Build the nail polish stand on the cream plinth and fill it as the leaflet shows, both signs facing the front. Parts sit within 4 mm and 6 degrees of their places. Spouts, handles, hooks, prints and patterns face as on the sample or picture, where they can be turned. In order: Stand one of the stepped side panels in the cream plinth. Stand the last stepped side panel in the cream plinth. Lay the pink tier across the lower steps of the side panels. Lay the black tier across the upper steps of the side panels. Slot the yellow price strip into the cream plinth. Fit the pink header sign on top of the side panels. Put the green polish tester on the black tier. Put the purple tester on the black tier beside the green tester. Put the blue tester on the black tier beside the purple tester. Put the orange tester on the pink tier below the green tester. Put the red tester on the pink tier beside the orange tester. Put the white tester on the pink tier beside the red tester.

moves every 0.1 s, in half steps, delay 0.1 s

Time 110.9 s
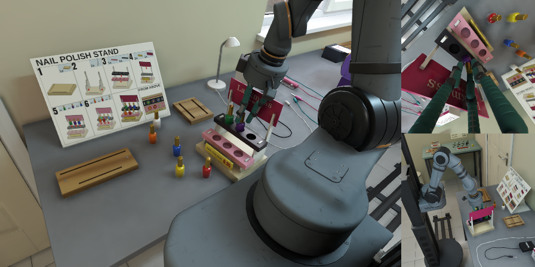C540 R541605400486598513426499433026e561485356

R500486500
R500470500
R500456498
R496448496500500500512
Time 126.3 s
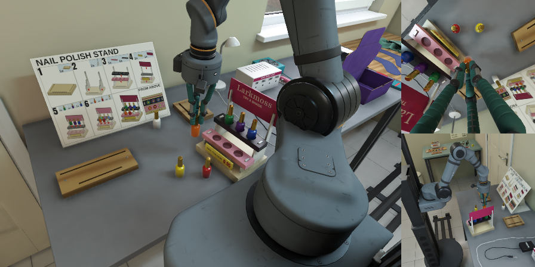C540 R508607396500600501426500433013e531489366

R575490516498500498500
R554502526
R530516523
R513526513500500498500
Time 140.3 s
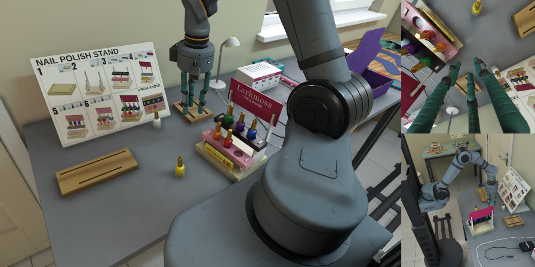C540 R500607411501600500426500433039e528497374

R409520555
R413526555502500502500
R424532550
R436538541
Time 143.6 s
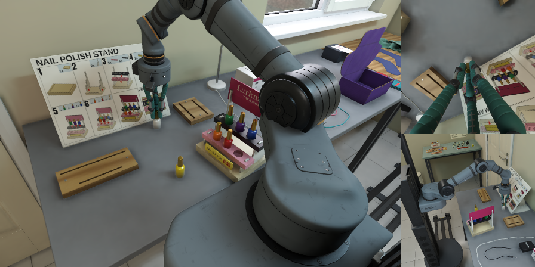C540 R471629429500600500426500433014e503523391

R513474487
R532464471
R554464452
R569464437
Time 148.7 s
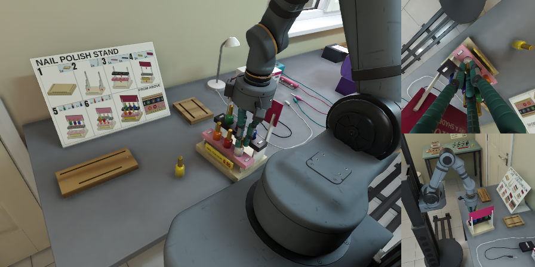C540 R539615383500600500426500433014e554489358

hold
hold
R500494500
R500482500
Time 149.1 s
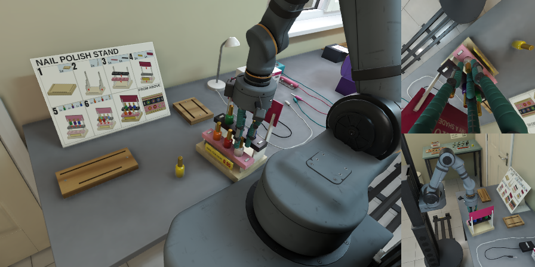C540 R539615383500600500426500433024e554489358

R500466500
R500450500
R498442496500502500526
R493438491
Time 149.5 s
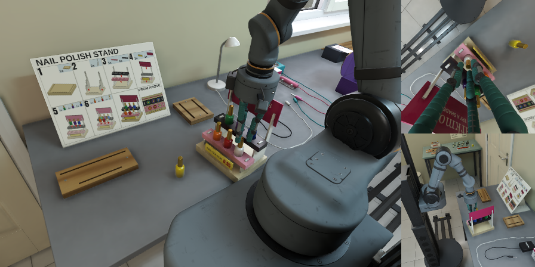C540 R539608383500600501426500433024e557486353

R487438487
R481440484
R481448484
R485462487
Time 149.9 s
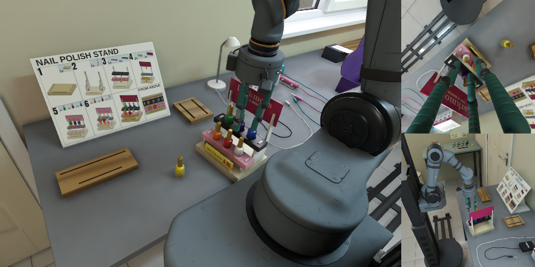C540 R537595381500600501425501433046e561481343

R491478491
hold
hold
hold
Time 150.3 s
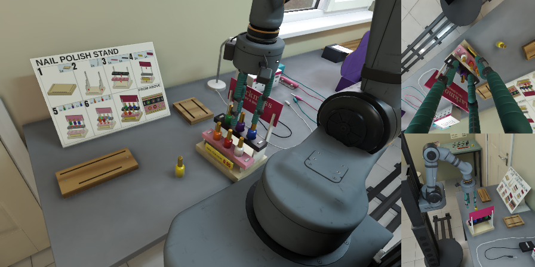C540 R535589379500600501425501433050e563480339

hold
hold
hold
hold
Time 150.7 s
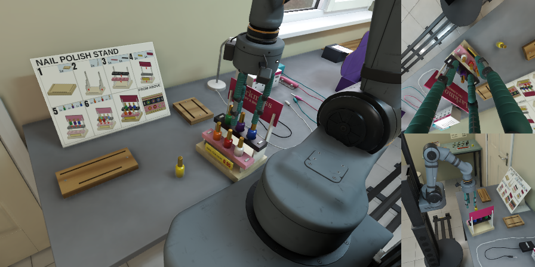C540 R535590379500600501425501433050e562480340

hold
hold
hold
hold
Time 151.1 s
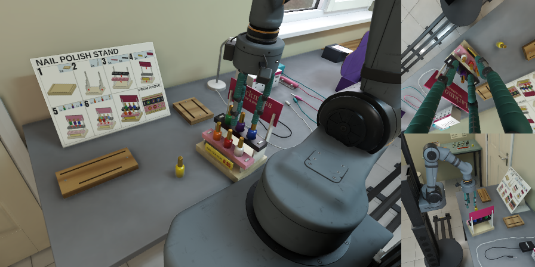C540 R535590379500600501425500433050e562480340

done
